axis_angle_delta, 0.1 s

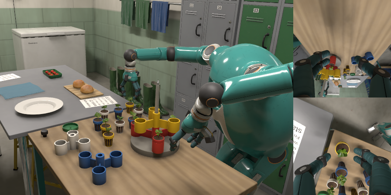R 507 -367 109, -1 0 -100, -81 59 1, 57, tips 0 -37 145, 12 37 147, -12 37 147. L 379 365 201, 18 -40 -90, 91 42 0, 61, tips 0 40 146, 12 -39 147, -12 -39 147. Base. Camera 616 1172 675, -13 -93 -35, -99 12 3

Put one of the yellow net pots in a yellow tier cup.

right position: 0.1 0.0 -3.2; rotation: -0.69 -0.70 -0.18 0.2; gripper: 4.3; thumb: 0.0 1.0 -0.2; index: 0.0 -0.8 -0.1; middle: 0.0 -0.8 -0.1
left position: 0.0 0.0 0.0; gripper: 6.2; thumb: 0.0 0.1 0.0; index: 0.0 0.0 0.0; middle: 0.0 -0.1 0.0
base: 0.0 0.0 0.0
